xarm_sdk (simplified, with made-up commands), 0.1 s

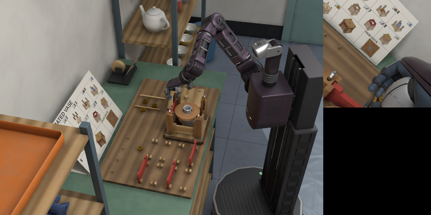R 468 -90 205, 2 0 -100, 93 -36 2, 14, tips 12 26 105, 20 52 105, 6 53 105, -8 34 55, -18 33 50. Base. Camera 643 1374 1468, -6 -74 -67, -99 12 -4
arm.set_servo_cartesian([467.7, -90.3, 204.8, 179.0, -0.6, 68.7])
arm.set_gripper_position(144)
arm.move_thumb(12.4, 26.2, 104.8)
arm.move_index(20.3, 52.5, 105.0)
arm.move_middle(5.6, 52.6, 105.1)
arm.move_ring(-8.0, 33.6, 55.4)
arm.move_little(-17.9, 33.1, 49.9)
base.move(0.0, 0.0, 0.0)

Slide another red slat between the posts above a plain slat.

arm.set_servo_cartesian([468.0, -91.3, 221.5, 180.0, -0.5, 68.6])
arm.move_thumb(12.4, 25.9, 104.8)
arm.move_middle(5.4, 52.5, 105.8)
arm.move_little(-17.7, 33.1, 50.1)
base.move(-0.1, 0.0, 0.0)
